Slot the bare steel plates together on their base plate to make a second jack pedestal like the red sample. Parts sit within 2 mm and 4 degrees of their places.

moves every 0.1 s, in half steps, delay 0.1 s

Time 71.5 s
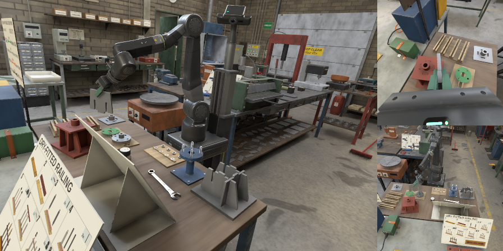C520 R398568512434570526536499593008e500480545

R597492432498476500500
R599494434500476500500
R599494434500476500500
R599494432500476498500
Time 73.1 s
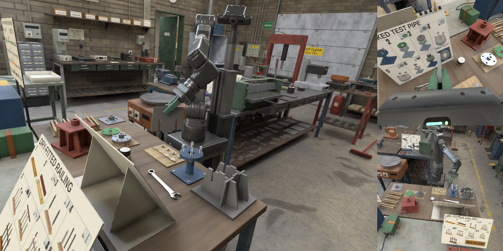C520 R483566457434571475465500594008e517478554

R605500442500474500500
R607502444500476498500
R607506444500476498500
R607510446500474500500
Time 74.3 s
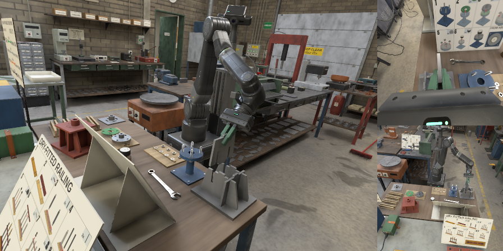C520 R535582430450571451430500571008e528483525

hold
hold
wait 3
R498496504
hold
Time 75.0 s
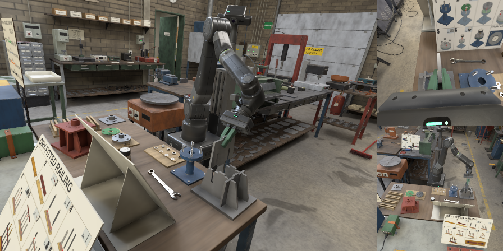C520 R535583430450571451430500571008e529483524

R498496504
R498494504
hold
hold
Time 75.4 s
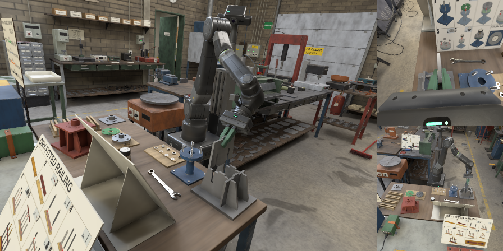C520 R535583430450571451430500571008e529483524

R500504502
R502516502
R502524502
R500528502
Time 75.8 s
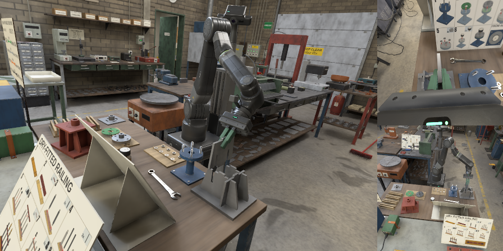C520 R535585430450571451430500571008e529484523

R500532504
R500538504
R500540504
R500538502
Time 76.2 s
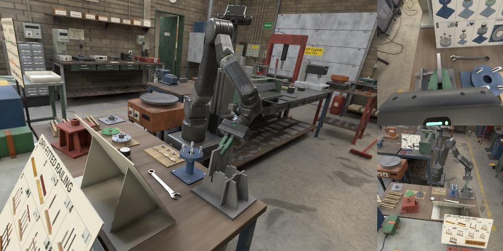C520 R535593430450571451430500571008e531486518

R500534504
R500530504
R498532504
R498534504498500498500
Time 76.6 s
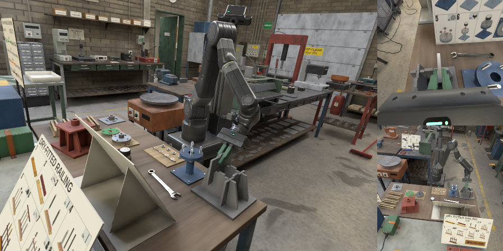C520 R535602430450571451430500571008e534488512

R500532502
R500526504498500498500
R500518504
R500508504
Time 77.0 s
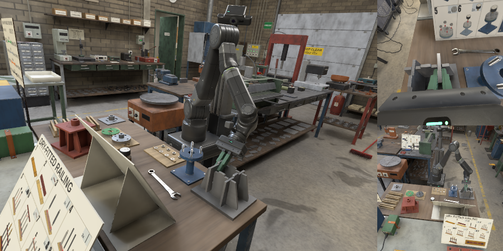C520 R535610430451571450430502571008e536491507

R500502504502500502500
R500498504504500504500
R498498504504500504500
R498498502504500504500
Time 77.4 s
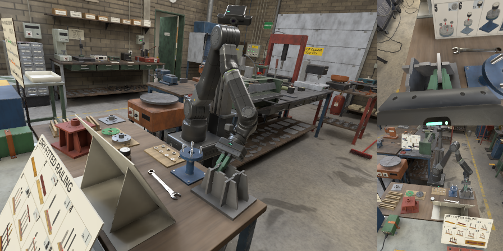C520 R535611430450571450430500571008e537492506

R498498504
R498502504500500500500
R500506504
R500506502498500500500
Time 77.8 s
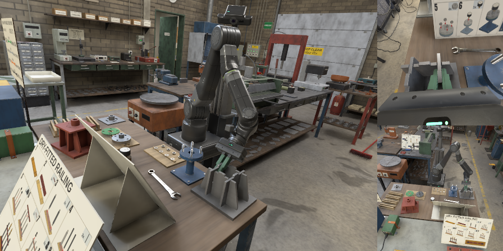C520 R535612430450571451429499571008e537492505

R500502502
hold
hold
R500500502500500498517
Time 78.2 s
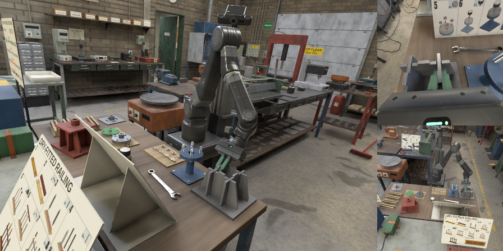C520 R535614430450571450429500571008e538493504

hold
hold
R500500502500500500500
hold
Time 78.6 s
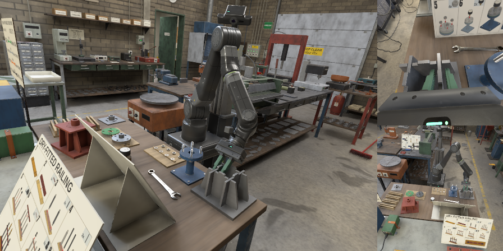C520 R535614430450571450429500571025e538493504

hold
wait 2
R498486502
R498472502
R498448502
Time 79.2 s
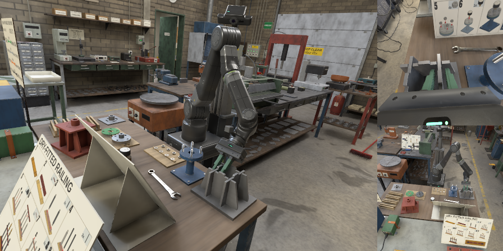C520 R535612430450571450430500571025e537493505

R494426504500502500500
R480412516500506500500
R461410531500510500536
R441424547500514500500
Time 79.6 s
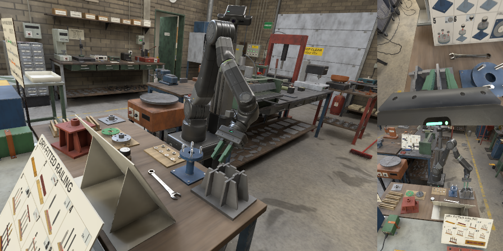C520 R532596432449571452432500573025e532487515

R425444559500518498500
R417466566502520498500
R415480572502522500500
R415492574500522500500
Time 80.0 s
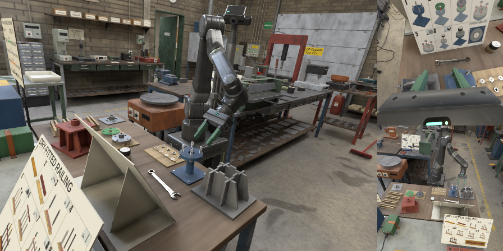C520 R516586445444572459442501581061e523481532

R415498576500522500500
R415502578502522500500
R417504578502522500500
R417506578500522500500
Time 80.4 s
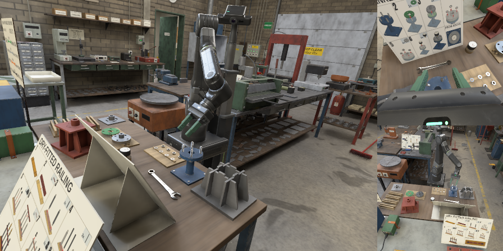C520 R498586461438572469455500589061e518479545

R417508578500522500500
R419510578500524500500
R420512581502524500500
R420512581502524500500
